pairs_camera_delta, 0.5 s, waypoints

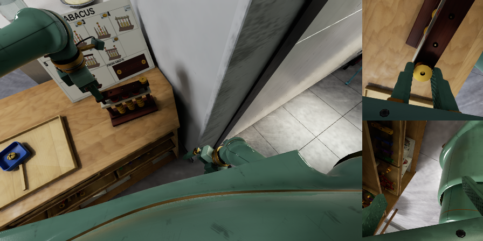R 63 186 631, -57 42 71, 75 63 22, 110. L -280 -92 503, 0 45 89, 61 71 -36, 26. Camera 1323, 0 -45 -89

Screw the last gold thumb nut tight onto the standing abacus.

R: position x=+0 y=+0 z=+0 rotation rx=+0.0 ry=+0.0 rz=+0.1 | L: position x=+3 y=+0 z=+1 rotation rx=-0.1 ry=+14.4 rz=+27.7 grip=-26
